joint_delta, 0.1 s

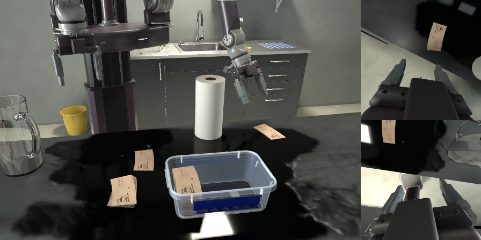R joints 9 15 34 93 0 37 -9, 434 -248 208, 0 0 -100, 0 -100 0, 94. L joints 16 49 21 92 -5 -13 -16, 553 324 81, 49 12 -86, -4 -99 -16, 76. Torso joints 879. Camera 1259 -400 445, -78 46 -42, 50 86 0

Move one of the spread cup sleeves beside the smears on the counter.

L492586472428329434681500
